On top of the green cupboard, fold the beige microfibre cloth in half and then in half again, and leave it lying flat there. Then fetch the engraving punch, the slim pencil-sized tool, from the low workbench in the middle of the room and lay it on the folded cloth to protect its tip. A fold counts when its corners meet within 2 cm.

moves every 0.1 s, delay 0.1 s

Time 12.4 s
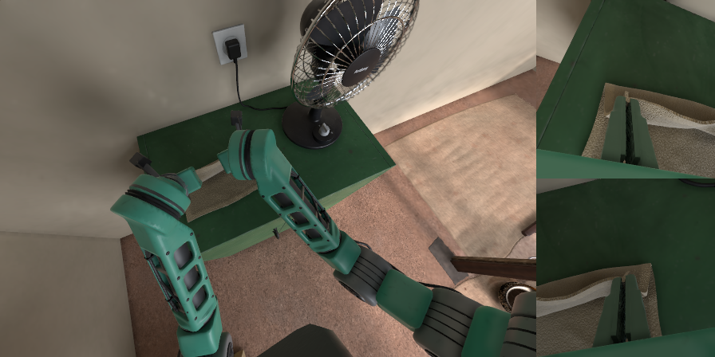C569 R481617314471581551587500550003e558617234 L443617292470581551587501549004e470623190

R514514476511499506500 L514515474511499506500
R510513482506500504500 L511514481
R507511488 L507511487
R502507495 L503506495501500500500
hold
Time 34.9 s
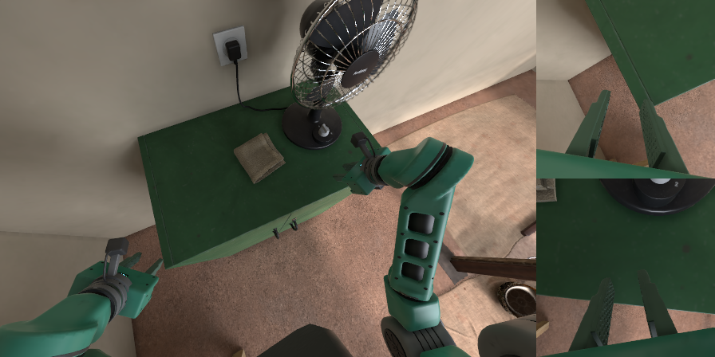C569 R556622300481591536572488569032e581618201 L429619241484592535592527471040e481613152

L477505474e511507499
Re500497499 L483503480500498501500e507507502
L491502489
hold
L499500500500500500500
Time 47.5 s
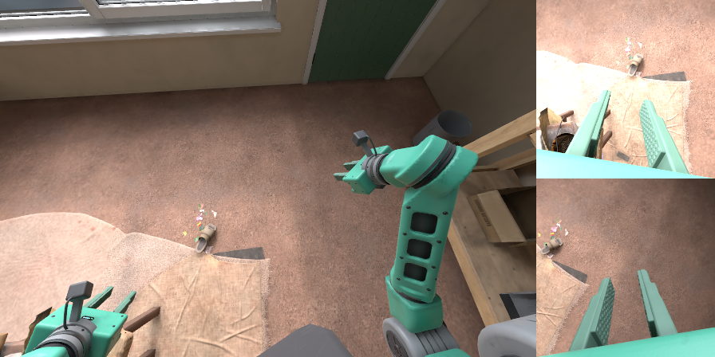C569 R556620300481591536572488569032e581616201 L414626223481593533593528476040e488616150

Re500502502 L474537467493497500500e507510506
L473538467493496500500e504507507
L473538467492496500500
L474539467492496500500
L473539467492497501500
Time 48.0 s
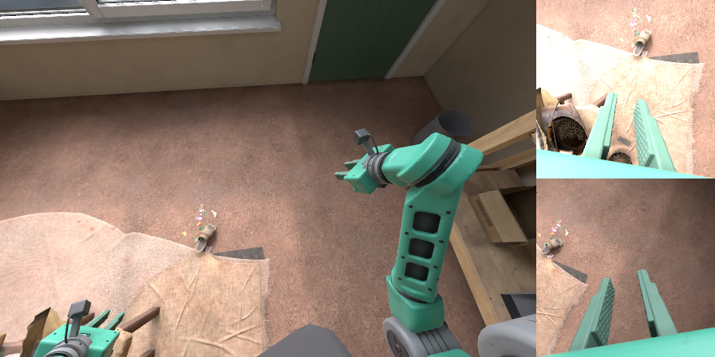C569 R556619300481591536572488569032e581615201 L401644207480596521595524478024e491618153

L473539467492496501500
L473539467491496500500
L472538467491496500500
L472538468491496500500
L473537468490496501500
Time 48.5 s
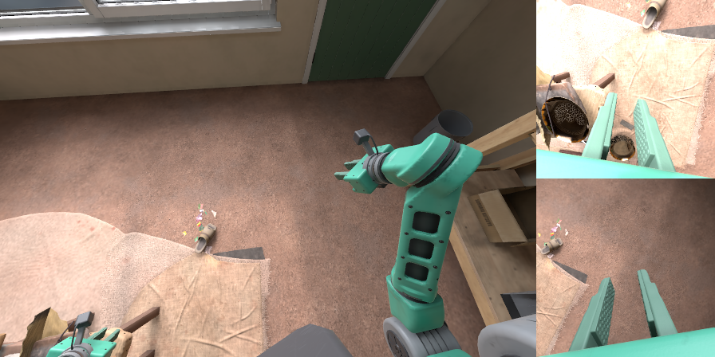C569 R556619300481591536572488569032e581615201 L387664190480598505596521481024e488622158

L473538467489496501500
L472538468489495501500
L471538468489495500500
L471537468489495500500
L472537468488494500500
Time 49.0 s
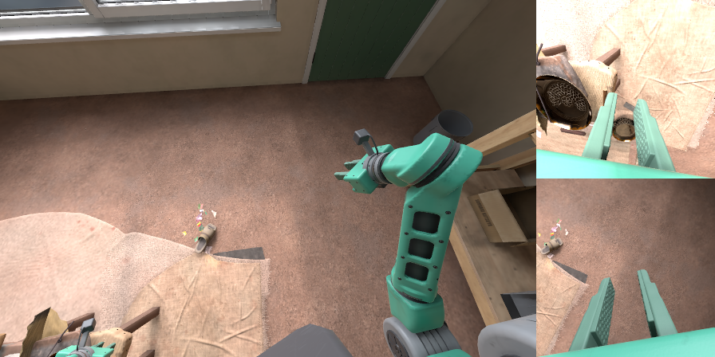C569 R556619300481591536572488569032e581615201 L373683174480597487597518485024e478625161

L472537468486494501500
L472536469485494501500
L473533472485494501500
L476527477486494500500
L482520484488495500500
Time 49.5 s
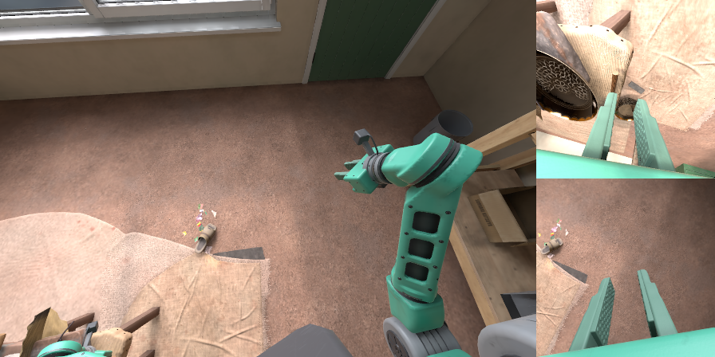C569 R556619300481591536572488569032e581615201 L359702158483591463599514491024e461627164

L488513490491496501500
L494506496
L499503499
hold
hold
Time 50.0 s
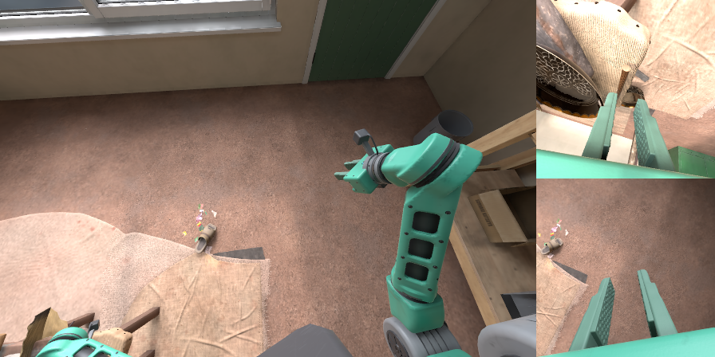C569 R556619300481591536572488569032e581615201 L354708153485586451599514495024e452626166

hold
L498505499499500500500
L497511496497499500500
L497517493496499500500
L496520492496499500500
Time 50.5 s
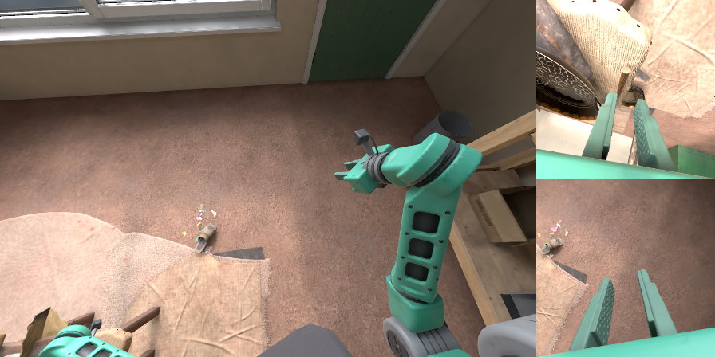C569 R556619300481591536572488569032e581615201 L353711152486585449599514495024e450626167

L495524489496499500500
L495526487496499501500
L495524486497499501500e477491501
L496522487e478490500
L496518488e481491499
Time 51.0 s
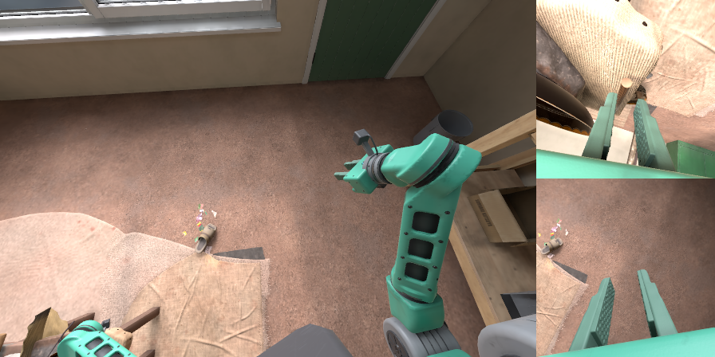C569 R556620300481591536572488569032e581616201 L351723146486581443599514496024e441624168

L497516491e486495499
L498511493
L499508495
hold
L500501499
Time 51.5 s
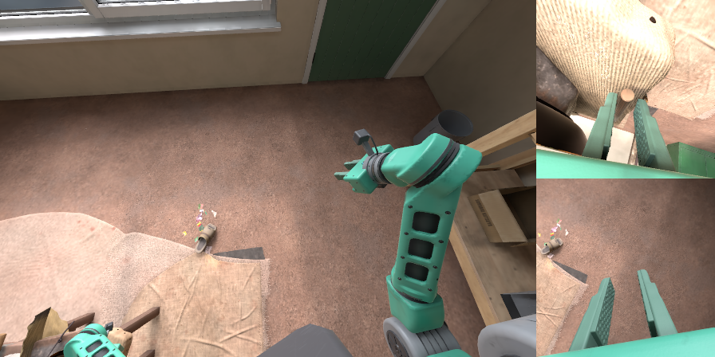C569 R556619300481591536572488569032e581615201 L350729142486581443599514496024e433621168

hold
hold
hold
L499501500500500500476
L499502499
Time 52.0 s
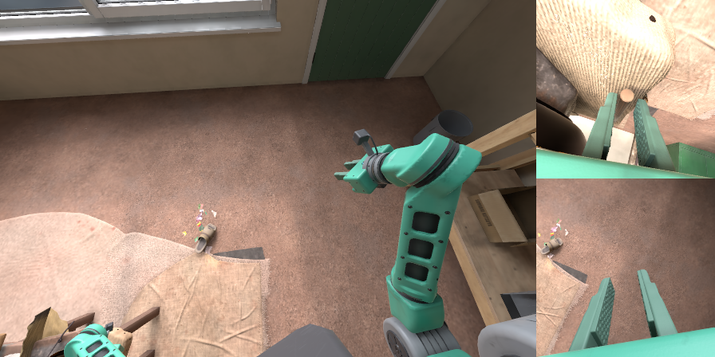C569 R556619300481591536572488569032e581615201 L350730141486581443599514496024e433621168

hold
hold
hold
hold
hold
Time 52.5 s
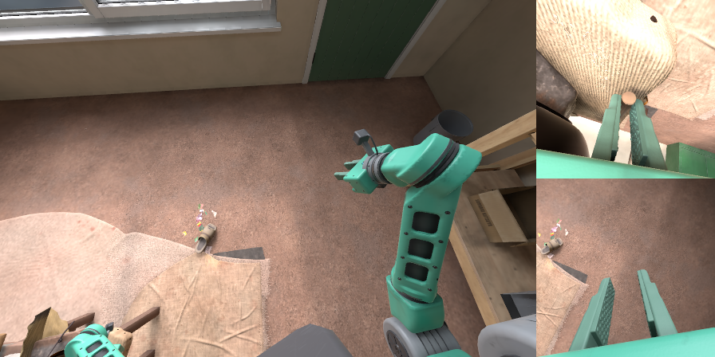C569 R556619300481591536572488569032e581615201 L349730141486581443599514496014e432620168

L505489500
L511477500
L520465501500501500500
L526458503500502499500
L525451510499506500500e556511495
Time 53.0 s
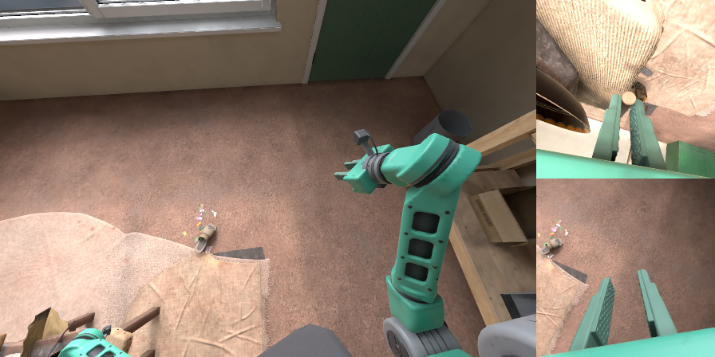C569 R556619300481591536572488569032e581615201 L355720142485581444599514495013e444625166

L521449517499510500500e552507495
L521450520499512500500e547502494
L521449521500512500500e542498493
L522450520499511499500
L522450520499512499500
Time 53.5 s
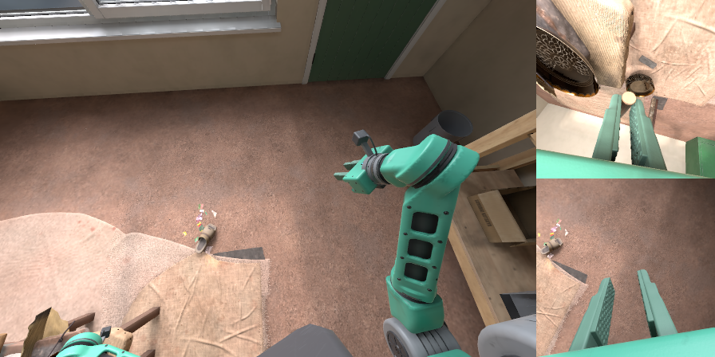C569 R556620300481591536572488569032e581616201 L366695150475581447596515478013e470628163

L521450523500513500500
L519452525500514500500
L516454530500516500500
L513455535499519500500
L512455537499520500500
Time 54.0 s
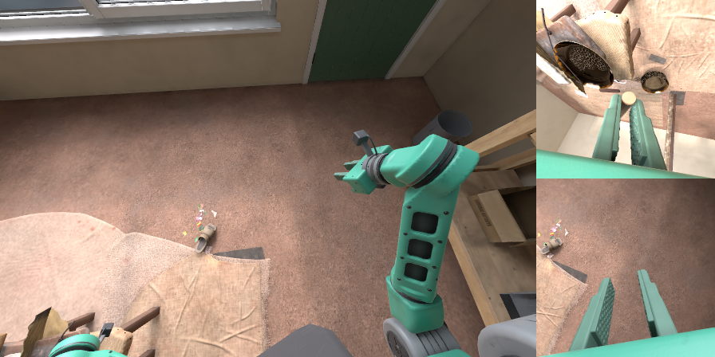C569 R556620300481591536572488569032e581615201 L376671163463581454588515454013e486624158

L512455538500521500500
L513455538500521500500
L513456539500521500500
L513457539500520500500
L513456540500521500500
